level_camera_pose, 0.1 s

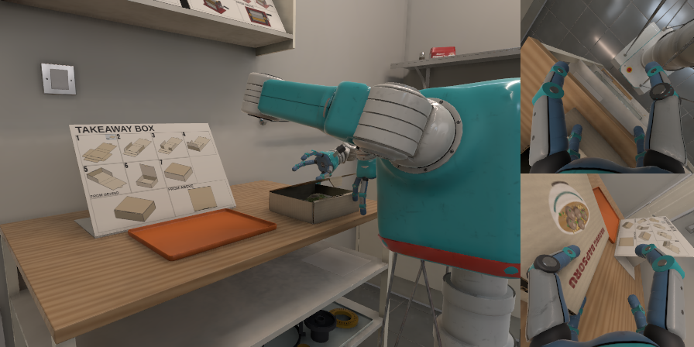R 152 176 1103, -79 34 -51, -58 -17 80, 98, tips 0 -56 123, 57 0 123, 0 56 123, -57 0 123. L 322 220 913, 26 96 12, 66 -8 -75, 126, tips 0 72 123, 72 0 123, 0 -69 124, -72 0 123. Base. Camera 275, 0 16 99, 100 0 0
R538544526421534449442483580098t500500500i500500500m500500500r500500500 L581555478526596512566492425126t500500500i500500500m500500500r500500500 B500500500

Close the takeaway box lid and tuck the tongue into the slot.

R538544525421534449442484580102t500496500r501500499 L580555478t500500499m500496498
